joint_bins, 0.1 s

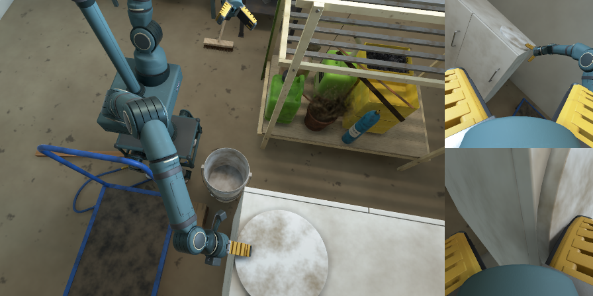R joints 6 36 -58 82 66 50 1, 564 -598 1077, 63 0 -78, 78 0 63, 87. L joints 1 -4 0 123 76 58 88, 462 92 1307, 39 -91 -13, -81 -41 43, 87. Torso joints 117. Camera 533 -601 1922, -7 37 -93, 98 17 0

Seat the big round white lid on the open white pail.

127 123 127 135 127 126 123 254 128 128 128 128 128 128 128 254 128
